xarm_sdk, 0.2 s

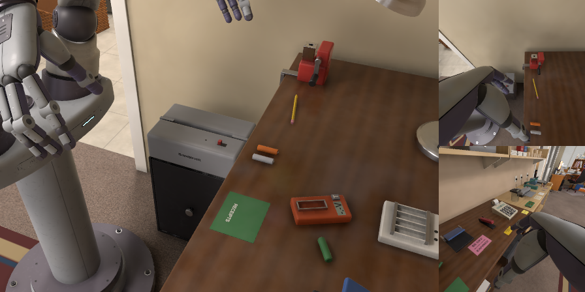R 492 -240 322, 47 21 -86, 37 -93 -2, 106, tips 16 -12 136, 28 115 137, 6 116 138, -18 116 134. L 511 221 302, 47 -7 -88, 50 -80 34, 100, tips 17 12 136, 28 -115 137, 6 -94 138, -16 -100 136. Camera 880 -560 652, -37 68 -64, 87 48 1
right.set_servo_cartesian([491.8, -239.7, 321.6, -178.4, -30.8, 20.9])
right.set_gripper_position(850)
right.move_thumb(16.4, -12.1, 135.7)
right.move_index(28.4, 114.7, 137.3)
right.move_middle(5.5, 115.7, 137.9)
right.move_ring(-17.6, 115.8, 133.9)
left.set_servo_cartesian([510.9, 221.1, 301.7, 159.0, -20.1, 39.5])
left.set_gripper_position(806)
left.move_thumb(16.5, 12.2, 135.7)
left.move_index(28.4, -114.9, 137.3)
left.move_middle(5.5, -93.9, 137.7)
left.move_ring(-16.1, -99.6, 136.1)

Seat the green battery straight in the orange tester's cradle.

right.set_servo_cartesian([491.8, -239.6, 321.6, -178.4, -30.9, 20.9])
left.set_servo_cartesian([510.9, 221.1, 301.7, 159.1, -20.1, 39.5])
left.set_gripper_position(586)
left.move_thumb(16.5, 12.1, 135.8)
left.move_index(28.4, -113.9, 137.3)
left.move_middle(5.5, -36.9, 98.7)
left.move_ring(-11.1, -32.6, 95.1)
